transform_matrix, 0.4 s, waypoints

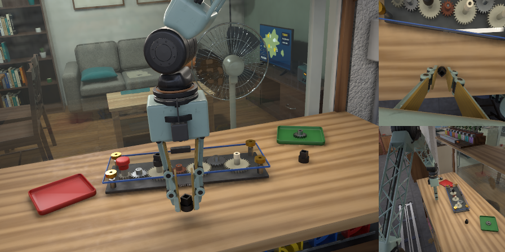R 446 647 53, 1 -1 -100, -19 -98 1, 28. Base. Camera -227 786 495, 91 -22 -36, -26 -96 -7
matrix: 0.982 -0.188 0.010 0.446 -0.188 -0.982 -0.011 0.647 0.012 0.008 -1.000 0.053; gripper: 0.028
base: 0.000 0.000 0.000

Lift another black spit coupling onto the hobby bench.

matrix: 0.982 -0.188 -0.001 0.444 -0.188 -0.982 -0.002 0.647 0.000 0.002 -1.000 0.028; gripper: 0.000
